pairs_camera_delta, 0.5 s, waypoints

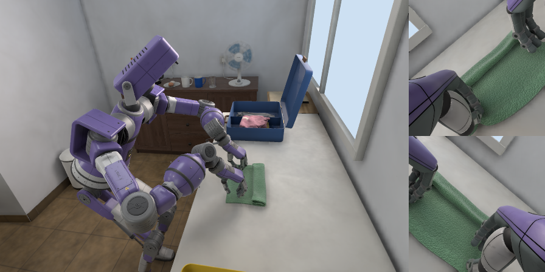R 115 217 936, 7 87 50, 100 -4 -6, 22, tips 15 28 124, 21 65 125, 4 66 126, -13 66 121. L 148 153 1083, 7 87 49, -93 -12 35, 0, tips 15 -49 118, 21 -55 123, 4 -55 122, -12 -57 121. Base. Camera 690, -7 -87 -49

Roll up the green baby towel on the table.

R: position x=+0 y=+0 z=+0 grip=-1 thumb thumb_x=+0 thumb_y=+0 thumb_z=+0 index index_x=+0 index_y=+0 index_z=+0 middle middle_x=+0 middle_y=+0 middle_z=+0 ring ring_x=+0 ring_y=+0 ring_z=+0 | L: position x=+0 y=+3 z=+2 rotation rx=+0.2 ry=-0.2 rz=+0.2 thumb thumb_x=+4 thumb_y=-18 thumb_z=-9 index index_x=-1 index_y=+17 index_z=-7 middle middle_x=+0 middle_y=+6 middle_z=-2 ring ring_x=+0 ring_y=+4 ring_z=+0 | base forward=+0 left=+0 turn_left=+0.0
